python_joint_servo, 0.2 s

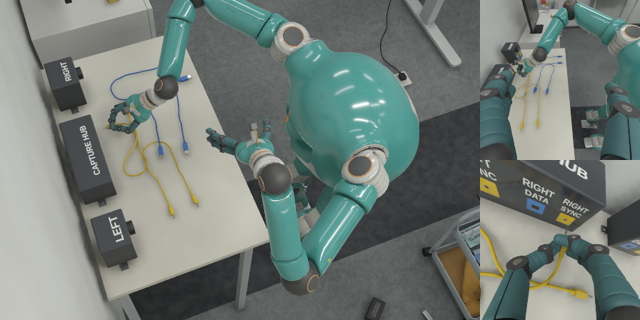R joints 113 79 -102 114 -143 57 -27, 638 -297 51, 74 -13 -66, 20 -89 41, 0, tips 0 -6 145, 12 -1 143, -12 15 147. L joints 91 54 -3 119 -64 83 -94, 368 44 383, -2 -88 -47, -100 6 -7, 126, tips 0 75 145, 12 -74 147, -12 -74 147. Torso joints 393. Base. Camera 696 732 1621, -21 -43 -88, -92 39 3
right.servo_j([1.977, 1.384, -1.788, 1.986, -2.493, 0.992, -0.470])
right.gripper.move(0.000)
right.move_thumb(0.000, -0.006, 0.145)
right.move_index(0.012, -0.001, 0.143)
right.move_middle(-0.012, 0.015, 0.147)
left.servo_j([1.592, 0.944, -0.048, 2.079, -1.117, 1.454, -1.633])
left.gripper.move(0.126)
left.move_thumb(0.000, 0.075, 0.145)
left.move_index(0.012, -0.074, 0.147)
left.move_middle(-0.012, -0.074, 0.147)
torso.move(0.393)
base.move(0.000, 0.000, 0.000)

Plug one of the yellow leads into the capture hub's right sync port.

right.servo_j([1.950, 1.358, -1.787, 1.940, -2.512, 0.959, -0.471])
right.move_thumb(0.000, 0.007, 0.138)
right.move_index(0.012, -0.006, 0.141)
right.move_middle(-0.012, -0.004, 0.139)
